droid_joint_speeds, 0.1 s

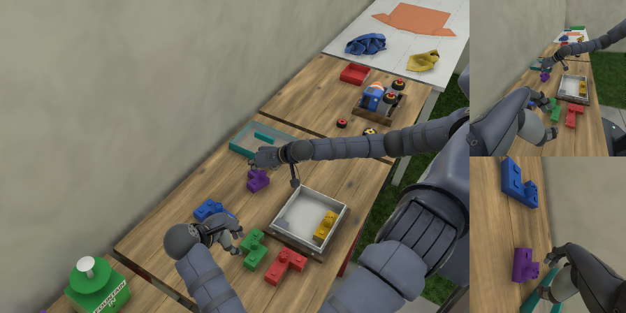R joints 38 21 -58 85 3 -60 8, 622 -101 91, 36 -42 -83, 76 65 0, 44, tips 15 17 124, 24 76 125, 6 76 125, -10 40 66, -21 39 60. L joints 9 60 -1 104 106 -85 -18, 401 301 264, -39 -37 -84, -69 73 0, 34, tips 15 -22 124, 24 -71 125, 6 -71 125, -10 -41 65, -21 -39 60. Torso joints 791. Base. Camera 50 727 1054, 48 -56 -67, -75 -67 2

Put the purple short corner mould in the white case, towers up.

[-0.03, -0.06, 0.01, -0.16, -0.10, 0.07, 0.07, 0.54, 0.000, 0.000, 0.000, 0.000, 0.000, 0.000, 0.000, 0.000, 0.000, 0.000, 0.000, 0.000, 0.000, 0.000, 0.000, 0.00, 0.00, 0.00, -0.01, 0.00, 0.00, 0.00, 0.65, 0.000, 0.000, 0.000, 0.000, 0.000, 0.000, 0.000, 0.000, 0.000, 0.000, 0.000, 0.000, 0.000, 0.000, 0.000, 0.000, 0.000, 0.000, 0.00]
